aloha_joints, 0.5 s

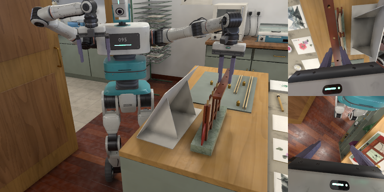R joints 131 38 -96 110 -53 97 -107, 346 -135 327, 0 0 -100, 0 100 0, 128. L joints 110 39 -101 33 -83 105 -35, 574 473 272, 0 0 -100, -47 -88 0, 31. Torso joints 394. Base. Camera 1552 88 663, -91 2 -42, 3 100 -3
[1.927, 0.680, -1.757, 0.578, -1.455, 1.827, -0.606, 0.24, 2.288, 0.656, -1.669, 1.921, -0.921, 1.696, -1.863, 1.00, 0.394, 0.000, 0.000, 0.000]

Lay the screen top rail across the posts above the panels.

[1.927, 0.664, -1.756, 0.558, -1.455, 1.830, -0.612, 0.00, 2.288, 0.657, -1.669, 1.921, -0.921, 1.696, -1.864, 1.00, 0.394, 0.000, 0.000, 0.000]
